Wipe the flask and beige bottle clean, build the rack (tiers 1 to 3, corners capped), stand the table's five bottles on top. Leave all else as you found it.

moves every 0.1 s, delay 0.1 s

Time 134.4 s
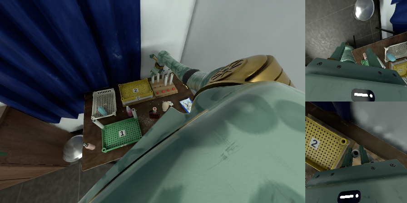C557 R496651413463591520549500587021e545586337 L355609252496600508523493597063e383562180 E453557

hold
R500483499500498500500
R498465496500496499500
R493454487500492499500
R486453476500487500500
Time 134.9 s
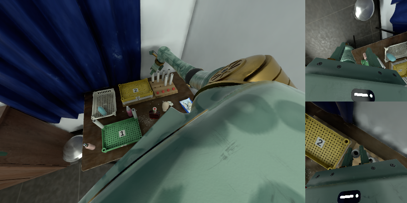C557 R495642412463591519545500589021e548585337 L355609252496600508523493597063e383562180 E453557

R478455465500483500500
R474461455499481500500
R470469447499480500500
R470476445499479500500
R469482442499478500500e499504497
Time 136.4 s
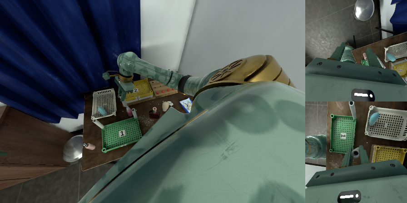C557 R451619327467591473437500578021e539591333 L355609252496600508523493597063e383562180 E453557

R473512442500479500500e463511482
R473514441499479500500e462511478
R474515442499480500500e463510475
R474517442500481501500e463510472
R475518445500482501500e465508469
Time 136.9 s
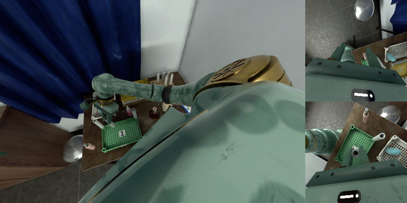C557 R437627296481591463412501548021e519597322 L355609252496600508523493597063e383562180 E453557

R476520447500484501500
R478520452500487500500
R483519462500492500500
R488517474500496501500
R494511486
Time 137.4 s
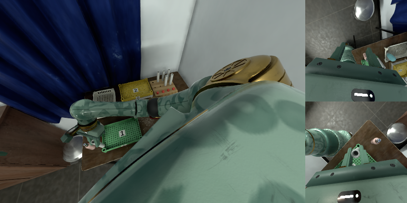C557 R426637272490591459403501525021e503599307 L355609252496600508523493597063e383562180 E453557

hold
hold
hold
hold
R502505500
R503510500
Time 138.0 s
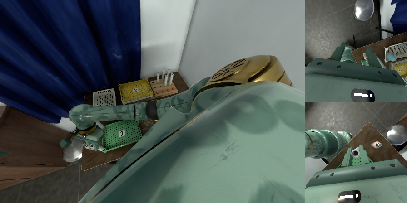C557 R425639269490591459403500525021e502600303 L355609252496600508523493597063e383562180 E453557

R502512500
R501512500
R501511500
R500511500
R500507501
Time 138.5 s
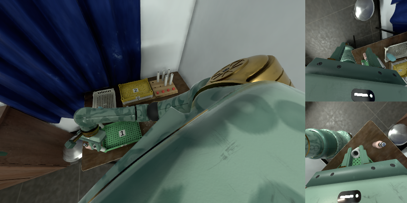C557 R426645269490591459403500525021e503601302 L355609252496600508523493597063e383562180 E453557

hold
hold
R500510499
R500513498
R500514498
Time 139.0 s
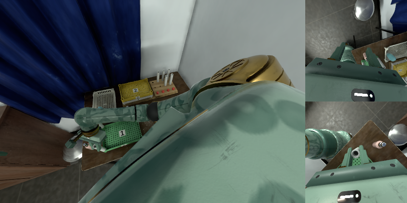C557 R425645269490590459403500525021e502601302 L355609252496600508523493597063e383562180 E453557

hold
R501508500
R502502501500500500514e503503497
R502501501
hold
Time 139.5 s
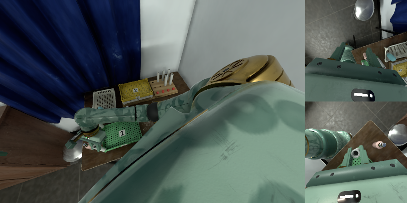C557 R425645269490590459403500524030e503602302 L355609252496600508523493597063e383562180 E453557

hold
R500499500
hold
hold
hold
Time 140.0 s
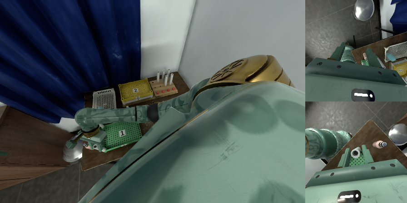C557 R425646269490591459403500524035e503602301 L355609252496600508523493597063e383562180 E453557

R501483501
R504467503
R511459513
R520461525
R529463537
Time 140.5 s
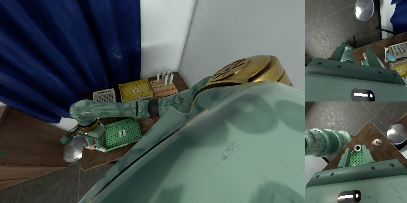C557 R429633273489591459403500525035e504600306 L355609252496600508523493597063e383562180 E453557

R535469544e527488541
R538474548e534487539
R541480551e538486537
R541486552e541485533
R542489554e544484529
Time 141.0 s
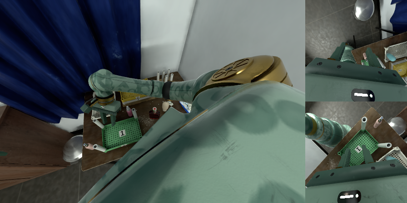C557 R447619297489590459403500525035e519594326 L355609252496600508523493597063e383562180 E453557

R541493553500501499500e544484522
R542496553501504499500e546486516
R541499554500512499500e549488510
R540502554500520500500e551490504
R539504554500525500500e550490499
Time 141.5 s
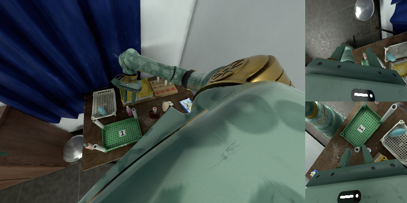C557 R468617325485590460407500537035e543587337 L355609252496600508523493597063e383562180 E453557

R538505555501528499500e547490495
R537507554501530499500e541491492
R537509555500532500500e537493490
R537511554500532500500e531495489
R537512554501532500500e525497488
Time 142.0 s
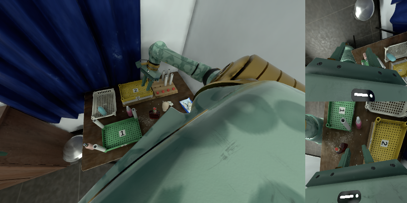C557 R488620355466590473439501580035e567582334 L355609252496600508523493597063e383562180 E453557

R538514555501533500500e519499488
R538515556501533500500e512502490
R538517555501531499500e505504493
R538519554500530499500
R537521552500528500500
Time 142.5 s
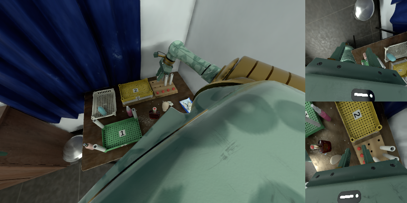C557 R508628384458591497493500600035e575582329 L355609252496600508523493597063e383562180 E453557

R536522550501524500500
R530522541501516500500
R521519529501509500500
R510513515
R502505504
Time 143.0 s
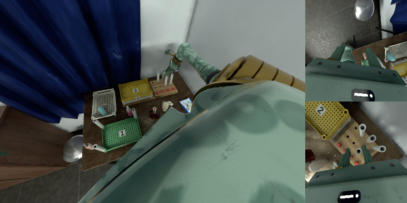C557 R524639405458590510524501597035e570583331 L355609252496600508523493597063e383562179 E453557

hold
hold
hold
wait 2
R499500500
hold
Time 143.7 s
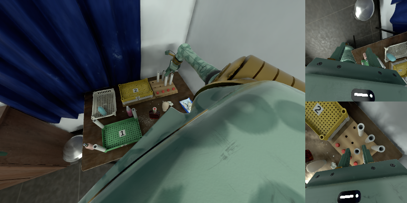C557 R524640405459591510524500597035e569583332 L355609252496600508523493597063e383562180 E453557

R500500500
hold
hold
R501514500
R501528500
R500530499
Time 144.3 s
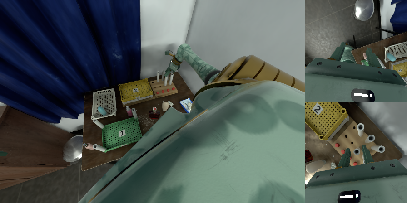C557 R524642406459591510524500597035e568584332 L355609252496600508523493597063e383562180 E453557

R500522500
R501511500
R501503499
hold
R500500500500500500465
